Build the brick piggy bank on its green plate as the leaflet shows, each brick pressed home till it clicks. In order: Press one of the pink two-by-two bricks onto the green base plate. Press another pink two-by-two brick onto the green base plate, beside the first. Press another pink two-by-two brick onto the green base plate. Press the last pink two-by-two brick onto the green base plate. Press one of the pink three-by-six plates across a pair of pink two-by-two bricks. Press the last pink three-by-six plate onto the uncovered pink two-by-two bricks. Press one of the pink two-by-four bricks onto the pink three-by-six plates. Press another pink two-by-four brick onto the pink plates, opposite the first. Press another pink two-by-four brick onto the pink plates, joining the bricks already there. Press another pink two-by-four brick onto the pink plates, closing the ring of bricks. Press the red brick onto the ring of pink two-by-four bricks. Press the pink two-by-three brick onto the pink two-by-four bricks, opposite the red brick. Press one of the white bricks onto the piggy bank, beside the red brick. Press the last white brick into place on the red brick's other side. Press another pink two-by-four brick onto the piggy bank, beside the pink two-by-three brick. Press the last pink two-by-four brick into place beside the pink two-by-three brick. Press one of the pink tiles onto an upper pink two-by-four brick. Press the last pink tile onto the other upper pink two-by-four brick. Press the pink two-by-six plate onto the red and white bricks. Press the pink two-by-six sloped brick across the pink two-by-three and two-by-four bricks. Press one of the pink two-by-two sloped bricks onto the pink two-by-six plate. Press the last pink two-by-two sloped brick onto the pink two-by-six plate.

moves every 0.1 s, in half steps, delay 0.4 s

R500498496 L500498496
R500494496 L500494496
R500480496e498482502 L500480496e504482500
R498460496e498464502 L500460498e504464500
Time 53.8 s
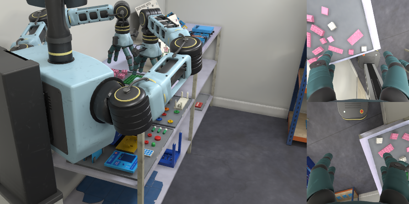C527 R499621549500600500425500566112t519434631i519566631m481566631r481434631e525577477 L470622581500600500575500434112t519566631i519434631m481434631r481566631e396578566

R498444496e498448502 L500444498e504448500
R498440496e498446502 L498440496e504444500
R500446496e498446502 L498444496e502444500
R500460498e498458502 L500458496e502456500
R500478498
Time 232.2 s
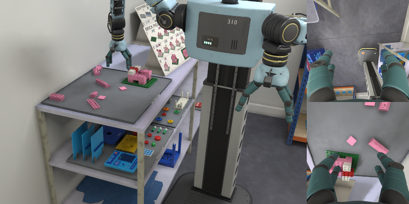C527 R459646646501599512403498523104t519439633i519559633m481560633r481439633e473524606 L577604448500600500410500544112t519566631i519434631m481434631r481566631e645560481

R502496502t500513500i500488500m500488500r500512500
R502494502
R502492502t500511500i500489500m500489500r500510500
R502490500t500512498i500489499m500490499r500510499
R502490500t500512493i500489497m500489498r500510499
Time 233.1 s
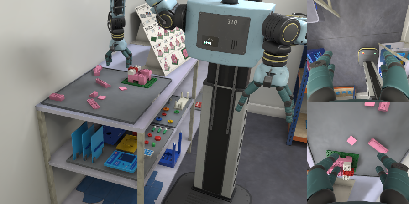C527 R459645646501599512403498523084t519451631i519551631m481552631r481448632e473524605 L577604448500600500410500544112t519566631i519434631m481434631r481566631e645560481

R462498549496486501500t500509494i500491490m500490489r500511488
R448500566496480501500t500509497i500492494m500492493r500509492
R440500575494478501500t500503499i500492497m500492496r500508496
R437500580494476501500t500503500i500495499m500495499
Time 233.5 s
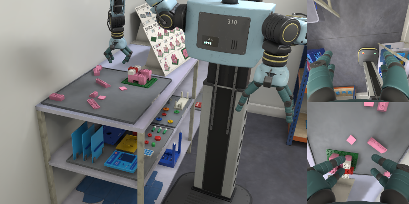C527 R459643647501599512402498522048t519470615i519534620m481535620r481463622e474523605 L577604448500600500410500544112t519566631i519434631m481434631r481566631e645560481

R435500582494476499500t500505498i500496497m500496497r500504497
R435500582494474499500t500503500i500497500m500496500r500504500
R435498582494474501500t500503498i500493497m500494497r500506497
R435498580496474501500t500499501i500498501m500498501r500502501
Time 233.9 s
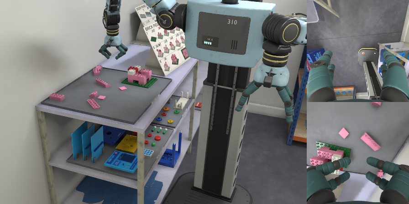C527 R450643656500600509401499512027t519480609i519523610m481524610r481476610e470527610 L577604448500600500410500544112t519566631i519434631m481434631r481566631e645560481

R435498582496476501500r500501501
R437500580496476501500t500499501
R440502577496478501500
R448510566496480501500
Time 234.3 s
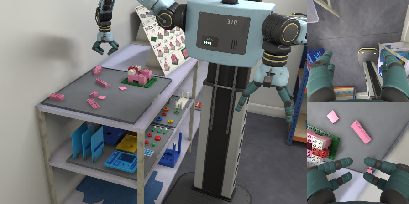C527 R439643670500600505400500497019t519483608i519518608m481518608r481481608e466536619 L577604448500600500410500544112t519566631i519434631m481434631r481566631e645560481

R460524552498484500500
R475558531498490502500
R486588515500494502500
R493614505
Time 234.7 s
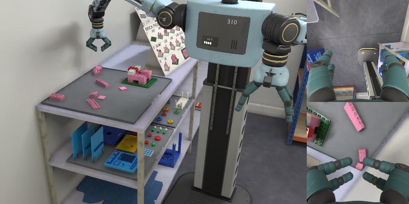C527 R428643684500600501401500483019t519482609i519517609m481518609r481482609e463549628 L577604448500600500410500544112t519566631i519434631m481434631r481566631e645560481

R496620503
R500602502e504606499
R503574504e512574508
R505540505
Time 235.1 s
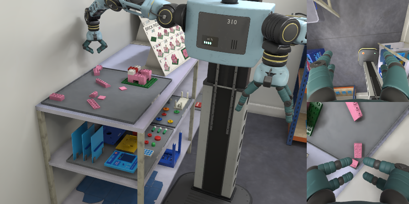C527 R422651691501600499403501476019t519482609i519517609m481518609r481482609e461565633 L577604448500600500410500544112t519566631i519434631m481434631r481566631e645560481

hold
hold
hold
hold
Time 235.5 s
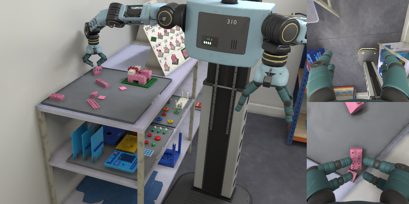C527 R421669690501600500403501475019t519482609i519517609m481518609r481482609e461584633 L577604448500600500410500544112t519566631i519434631m481434631r481566631e645560481

R502498502
hold
hold
hold
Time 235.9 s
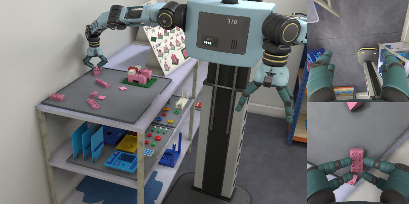C527 R422671691500600500403500475019t519482609i519517609m481518609r481482609e462585634 L577604448500600500410500544112t519566631i519434631m481434631r481566631e645560481

hold
R505504503
R507510505500502500500
R507518505
R507522503
R504522501498502502500
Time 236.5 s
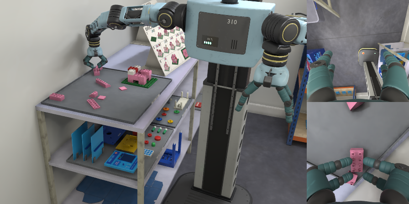C527 R421671691500600500403500475019t519482609i519517609m481518609r481482609e462585634 L577604448500600500410500544112t519566631i519434631m481434631r481566631e645560481

R502516502
R502510502
R502504502500500500500
R502500500
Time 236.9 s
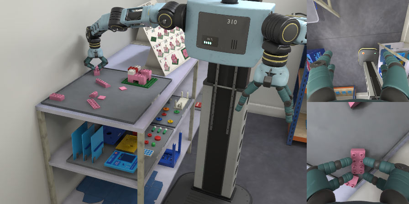C527 R422674691500600500403500476019t519482609i519517609m481518609r481482609e463589635 L577604448500600500410500544112t519566631i519434631m481434631r481566631e645560481

hold
hold
Rt500505500i500495500m500495500r500505500 L502498502
hold
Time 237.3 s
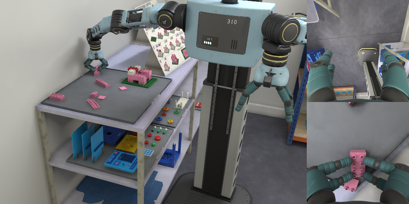C527 R422676691500600500403499477019t519482609i519517609m481518609r481482609e464591636 L577604448500600500410500544112t519566631i519434631m481434631r481566631e645560481

R502500502502500500500t500500501i500498500m500495500r500501500
Rt500501498i500496497m500496497r500505496
hold
Rm500497497
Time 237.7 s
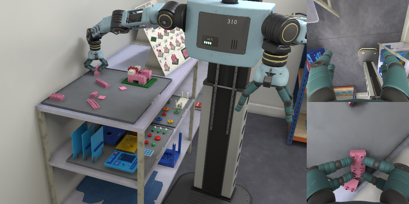C527 R422676691500600500403500477016t519484609i519516609m481516609r481483610e464591636 L577604448500600500410500544112t519566631i519434631m481434631r481566631e645560481

Rr500506496
R504498501500498500500t500502499m500496497r500507496
R508478499500490500500i500495497m500495497
R513454496500478500500t500504498i500494497m500494497r500506497
R526424487500454500500i500493496m500494496
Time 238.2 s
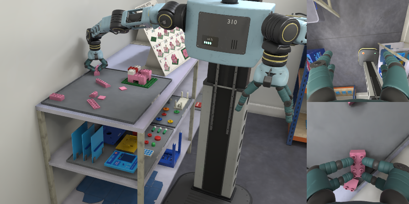C527 R422676691500600500403500477015t519485608i519515609m481515609r481482610e464590635 L577604448500600500410500544112t519566631i519434631m481434631r481566631e645560481

R541406479500432500500m500493496r500507496e474364468
R554396470500408498500t500505497i500492495r500508495e484360466
R561398465500394498500m500492495e497368462
R563422463499386496500i500491494m500491494r500509494e509388470
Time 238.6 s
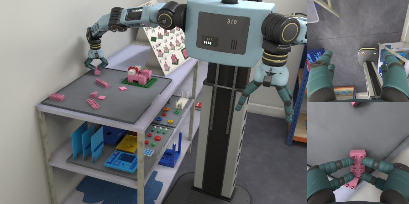C527 R423672691500600501405500469014t519485608i519515609m481515609r481485608e460581633 L577604448500600500410500544112t519566631i519434631m481434631r481566631e645560481

R565448464497382496500
R565474464499382496500t500506496i500490493m500490493r500510493
R567488466499382496500
R567496466500382498500t500507495i500489492m500489492r500512492
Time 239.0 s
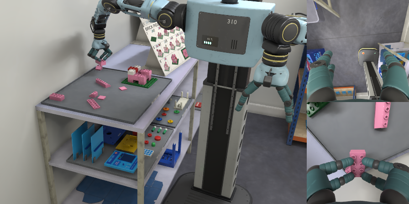C527 R430657688499600501427500431014t519485608i519515609m481515609r481485608e459562628 L577604448500600500410500544112t519566631i519434631m481434631r481566631e645560481

R567498466500382498500
R565498466500384498500
R565498466500384498500
R566498468500384498500
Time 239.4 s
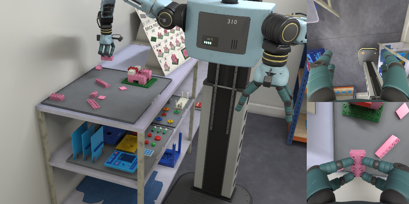C527 R441651681499600501488501401014t519485608i519515609m481515609r481485608e462547626 L577604448500600500410500544112t519566631i519434631m481434631r481566631e645560481

R565498466500384498500
R565500466500384498500
R565500466500384498500
R563500467500384498500
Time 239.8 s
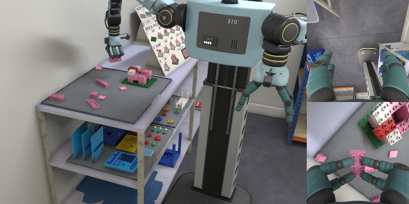C527 R452651675499600501555501416014t519485608i519515609m481515609r481485608e469538628 L577604448500600500410500544112t519566631i519434631m481434631r481566631e645560481

R564500469500384498500
R564502469500384500500
R566504468500384500500
R563506467498384500500e536486510
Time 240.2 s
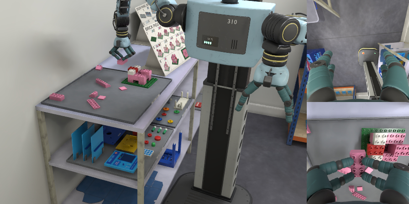C527 R463651669500600501596501471014t519485608i519515609m481515609r481485608e479531633 L577604448500600500410500544112t519566631i519434631m481434631r481566631e645560481

R563510467500388498500e512492498
R556512472500400498500e499496494
R547514478500416498500e500500500
R532512484500440498500e501504506
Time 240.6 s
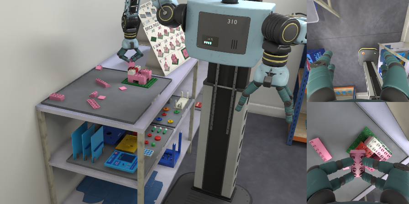C527 R473651664499600501592500539014t519485608i519515609m481515609r481485608e490526638 L577604448500600500410500544112t519566631i519434631m481434631r481566631e645560481

R521512490500464500500e502506510
R510512496500482500500e500508510
R504512499
R502510502
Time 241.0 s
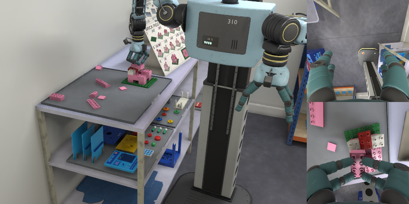C527 R483653658500600500553500585014t519485608i519515609m481515609r481485608e492525638 L577604448500600500410500544112t519566631i519434631m481434631r481566631e645560481

R502506502
hold
hold
hold
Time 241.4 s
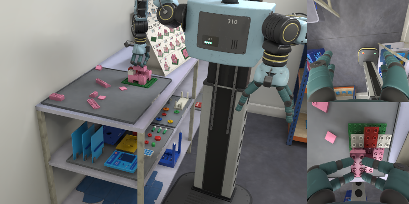C527 R485655657500600500538500593014t519485608i519515609m481515609r481485608e492526640 L577604448500600500410500544112t519566631i519434631m481434631r481566631e645560481

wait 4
R500502498500502498500
R499504496498504498500
R499506496
R502506500
R502516502
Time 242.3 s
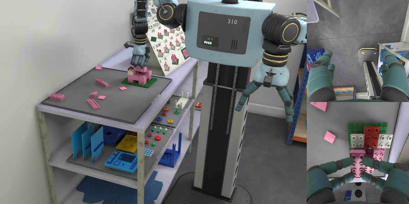C527 R486656657500600500538500592014t519485608i519515609m481515609r481485608e492527640 L577604448500600500410500544112t519566631i519434631m481434631r481566631e645560481

R502526502
R501528504
R499522506
hold
